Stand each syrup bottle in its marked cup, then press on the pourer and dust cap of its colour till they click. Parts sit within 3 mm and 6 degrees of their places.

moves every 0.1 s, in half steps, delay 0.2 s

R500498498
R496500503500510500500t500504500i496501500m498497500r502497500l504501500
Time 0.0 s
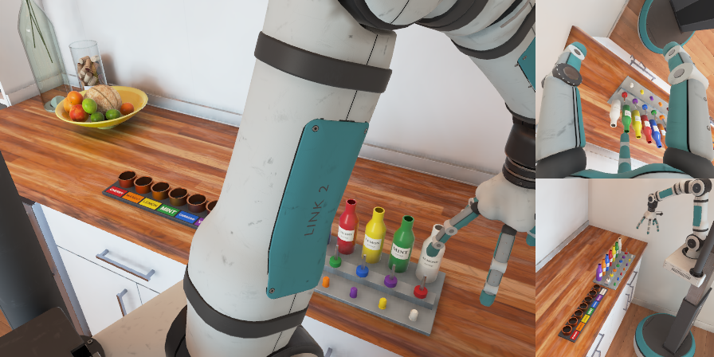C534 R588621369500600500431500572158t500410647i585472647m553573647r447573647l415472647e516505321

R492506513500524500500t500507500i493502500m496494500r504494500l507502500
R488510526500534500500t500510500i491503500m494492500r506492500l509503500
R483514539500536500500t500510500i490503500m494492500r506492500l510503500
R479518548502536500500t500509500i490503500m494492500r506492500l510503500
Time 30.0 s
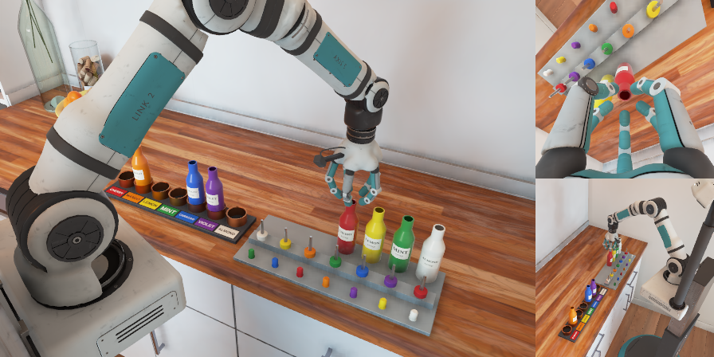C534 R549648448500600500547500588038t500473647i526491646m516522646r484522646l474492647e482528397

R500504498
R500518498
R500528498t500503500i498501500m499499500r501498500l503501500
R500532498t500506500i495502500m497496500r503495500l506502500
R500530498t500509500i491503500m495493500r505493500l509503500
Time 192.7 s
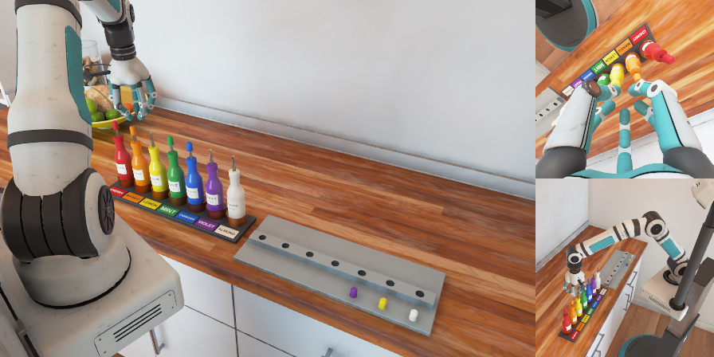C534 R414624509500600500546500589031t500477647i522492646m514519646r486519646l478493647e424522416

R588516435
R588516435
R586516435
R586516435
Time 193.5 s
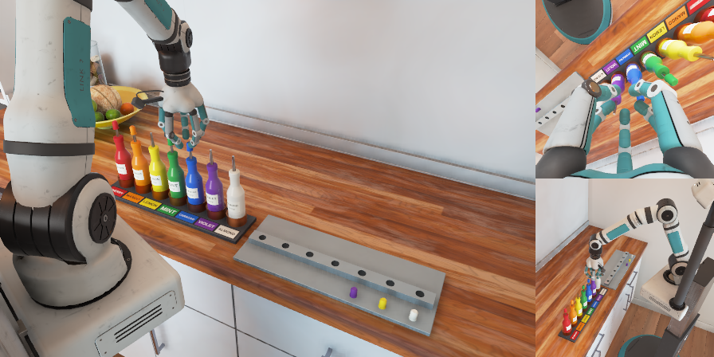C534 R451631481500600500546500589031t500477647i522492646m514519646r486519647l478493647e437511398

R586526437
R584526437
R584528437
R584532437
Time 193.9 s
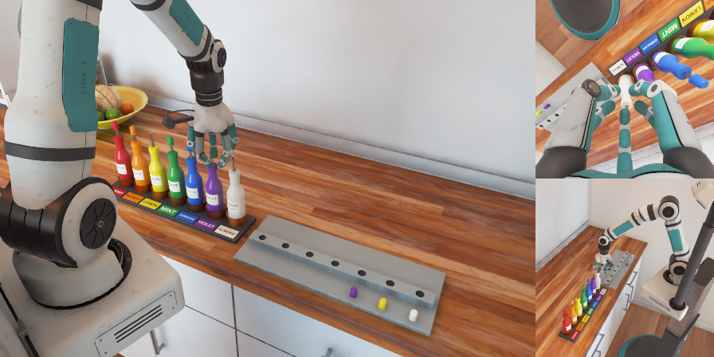C534 R470637467499600500546500589031t500477647i522492646m514519646r486519647l478493647e443509393

R582536438
R582538438
R580538438
R580538438
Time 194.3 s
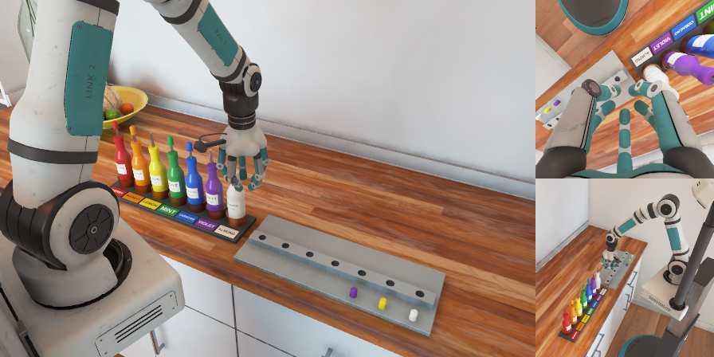C534 R488645454499600500546500589031t500477647i522492646m514519646r486519647l478493647e450510392

R582538440
R582538440
R582538440
R580538438
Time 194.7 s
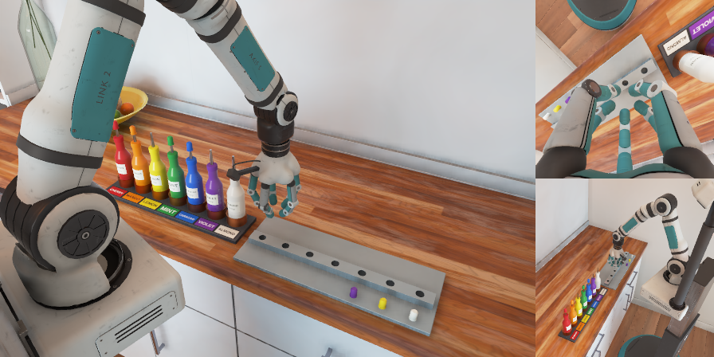C534 R506654441499600500546500589031t500477647i522492646m514519646r486519647l478493647e460513392

R580538438
R582538440
R582538440
R580540440
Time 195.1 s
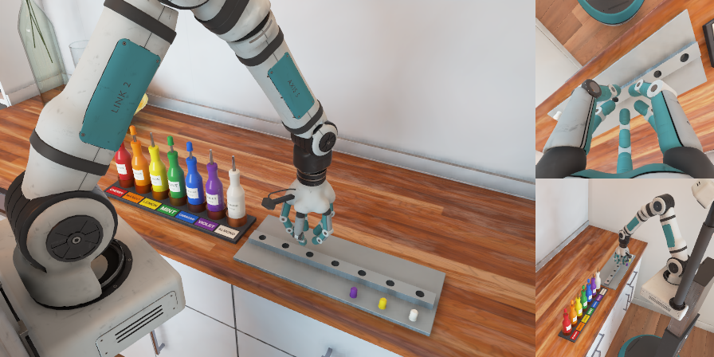C534 R527664426499600500546500589031t500477647i522492646m514519646r486519647l478493647e476520390

R577542442
R569544448
R553542460
R532532473
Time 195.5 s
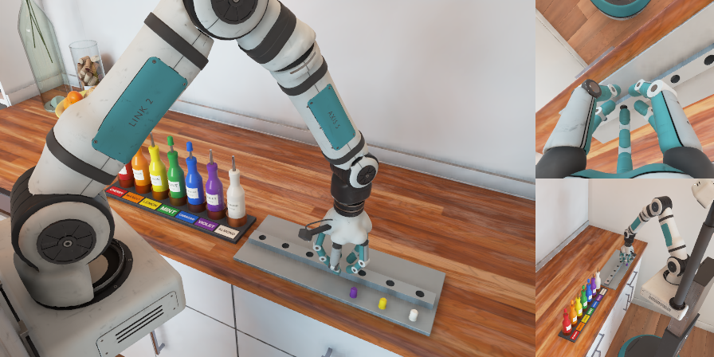C534 R542672415499600500546500589031t500477647i522492646m514519646r486519647l478493647e486526388

R512516488
hold
hold
hold
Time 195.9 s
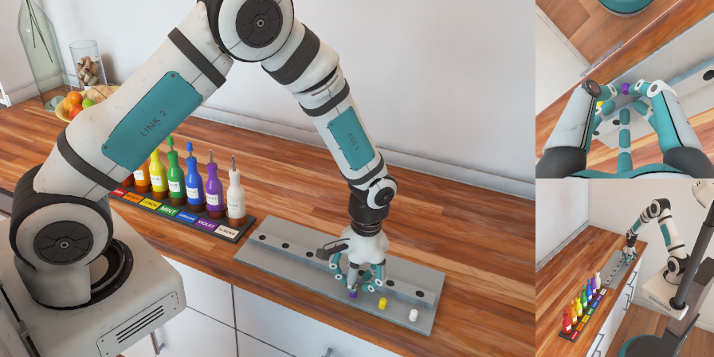C534 R548678410500600500546500589031t500477647i522492646m514519646r486519647l478493647e493533386

hold
hold
R498498500
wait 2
R498514498
R498528498t500502500i499501500m500500501r501499500l502500500
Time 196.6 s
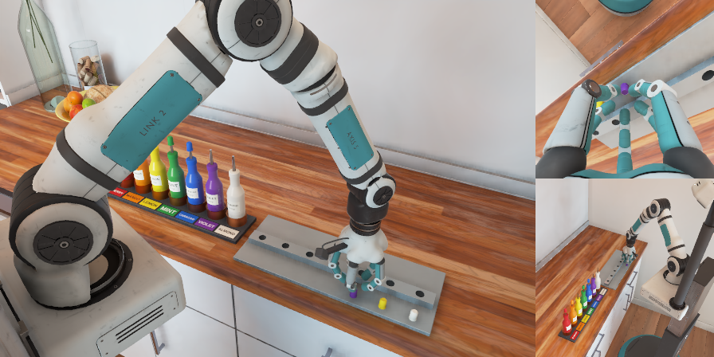C534 R548678410500600500546500589031t500477647i522492646m514519646r486519647l478493647e493533386

R498534498t500506500i495502500m498497501r503496500l505502500
R500532498t500509500i492503500m495494500r505493500l508503500
R500526498t500510500i490503500m494491500r506491500l510503500
R498518498t500506500i495502500m496495500r503495500l505502500
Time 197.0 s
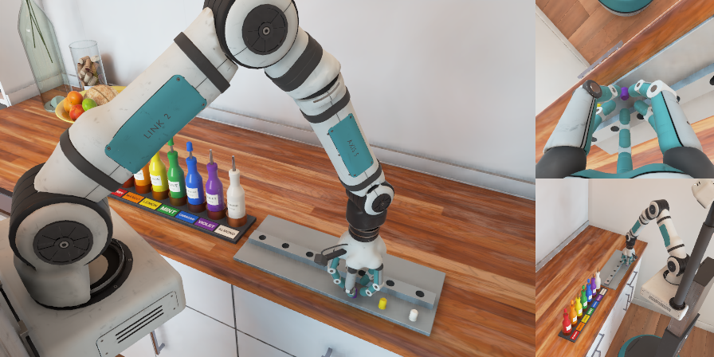C534 R548684410500600500546500589026t500480647i520493647m513518647r487518647l480494647e496537388

R498508498t500504500i495502500m497495500r503495500l506502500
Rt500504498i495502497m497496497r503496497l505502497
Rt500510494i487504492m491488491r509488491l513504492
Rt500515490i481506487m488483486r513483486l519506486
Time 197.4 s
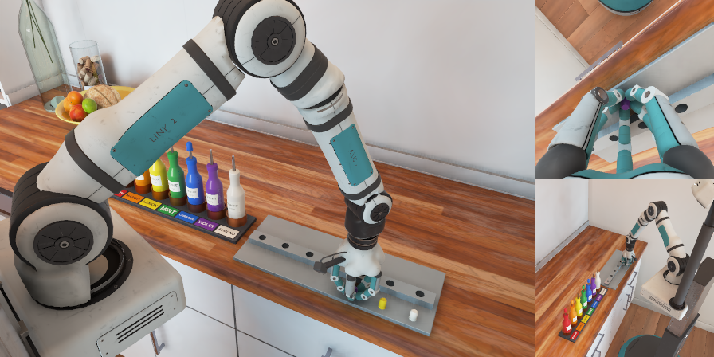C534 R548687410500600500546500589013t500487647i514496647m509513648r491512648l487496647e497539388

R500494500t500513492i484505490m490485489r511486489l516505489
R498472500t500514491i482505488m489484487r511484487l517506488
R492448503t500515490i480506486m488482485r512482485l519507486
R476428518t500516490i479506485m487481485r513481485l520507486
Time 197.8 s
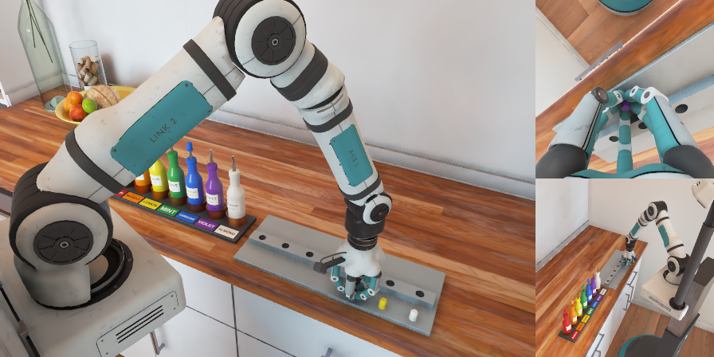C534 R548687411500600500546500589010t500488646i512496646m508512646r493511646l489496646e497539388

R458420532t500517489i478507484m487480484l521507485
R440428549r513480484
R428442559
R424450564
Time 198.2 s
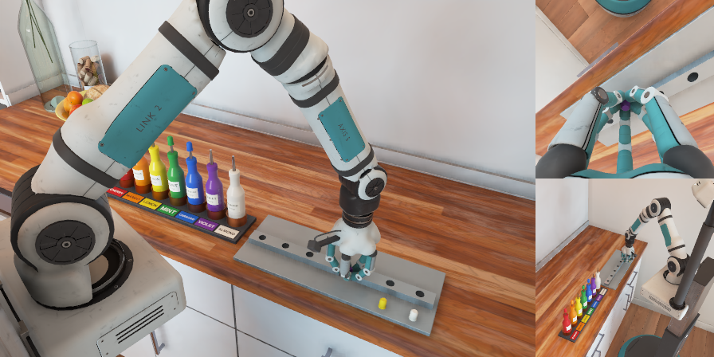C534 R543673415500600500546500589009t500488646i512496646m508511646r493511646l489496646e488529388

R424452564
R424452562
R424450562
R422450562
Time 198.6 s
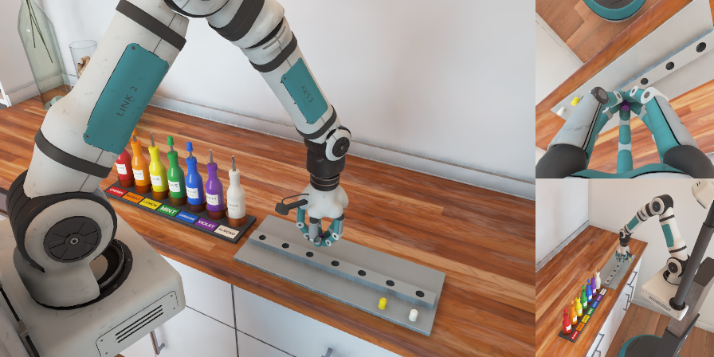C534 R527662429501600500546500589009t500488646i512496646m508511646r493511646l489496646e475520391

R422452562
R424452562
R426452561m488479484l520508485
R426450561
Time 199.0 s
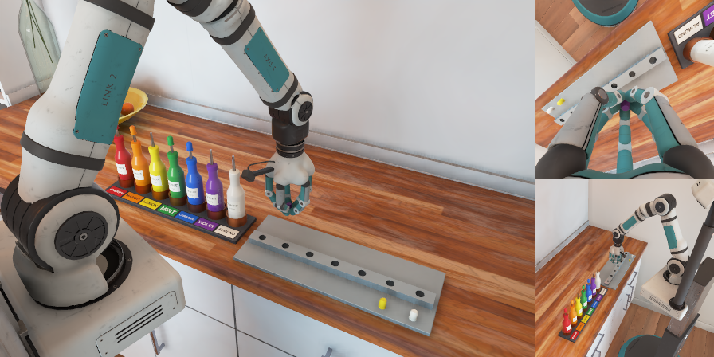C534 R510651443501600500546500589009t500488646i512496646m508511646r493511646l489496646e462514392

R424450562
R424452562
R424452562
R424456564
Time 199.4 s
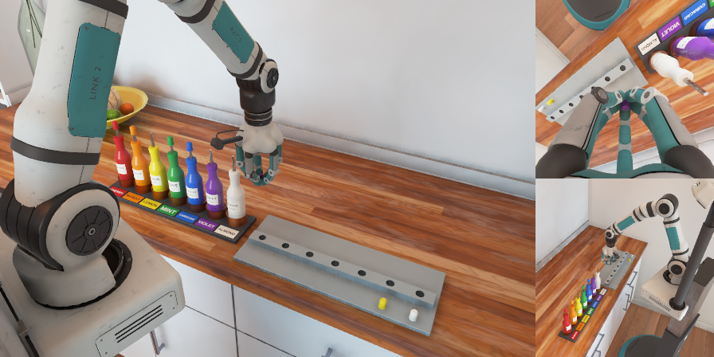C534 R493640458501600500546500589009t500488646i512496646m508511646r493511646l489496645e452511392

R422462564
R424474562
R429488557
R444508545
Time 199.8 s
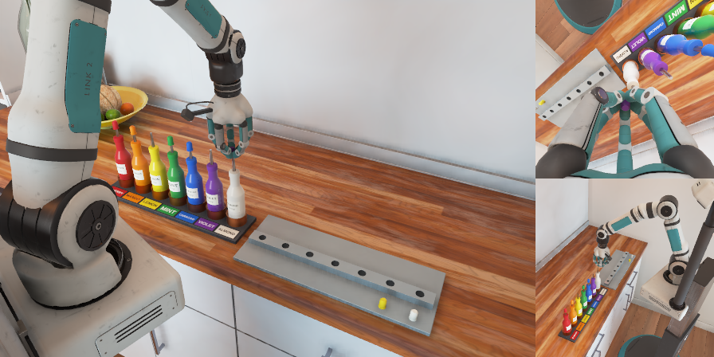C534 R476631472501600500546500589009t500488646i512496646m508511646r493511646l489496645e445510395

R462520530
R482516513
hold
hold
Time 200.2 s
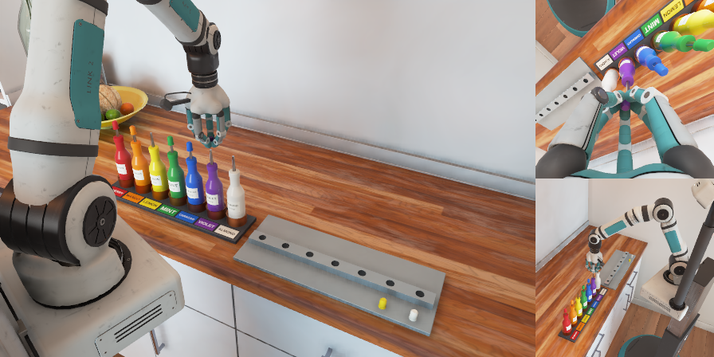C534 R464632483500600500546500589009t500488646i512496646m508511646r493511646l489496645e442513401

hold
Rt500518488i477506484m488479484r512480484
hold
R501498496
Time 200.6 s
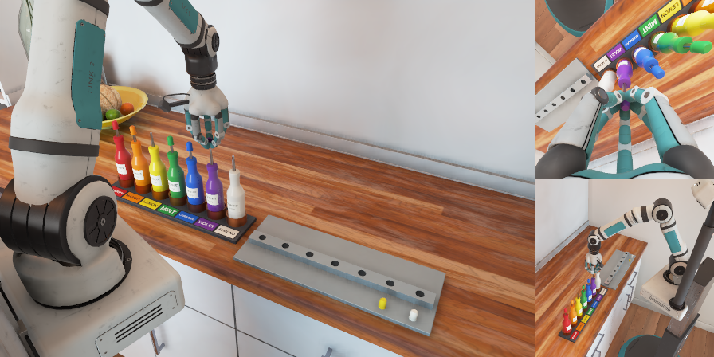C534 R463633484500600500546500589009t500488646i512496646m508511646r493511646l489496645e442513402

hold
hold
hold
R499502496
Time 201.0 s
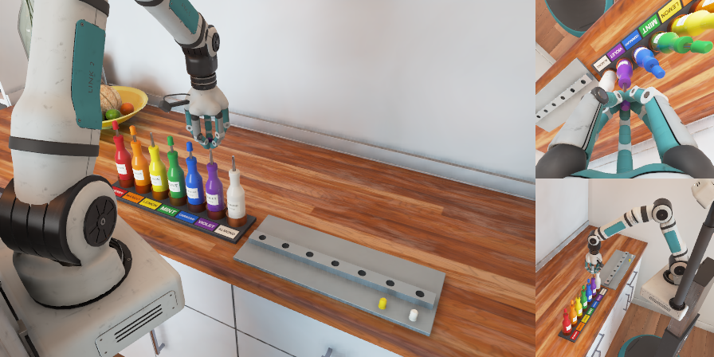C534 R464633484500600500546500589009t500488646i512496646m508511646r493511646l489496645e442513401

R499510494
R501518494
R501526496
R500528498l519508486
R500530498
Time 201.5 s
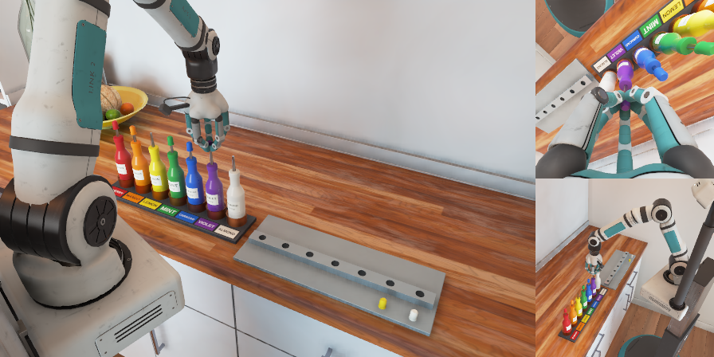C534 R464635483500600500546500589009t500488646i512496646m508511646r493511646l489496645e443514402

R499530496
R499532494
R499532496t500517489i478508484m486481484r514481484l522507484
R501530496
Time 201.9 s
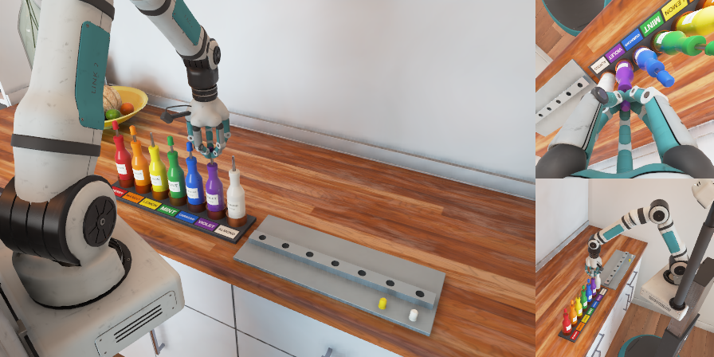C534 R464640484500600501546499589009t500488646i512496645m508511646r493510645l489496645e443515405

R501516494
R501502494
R501488496
R501478496
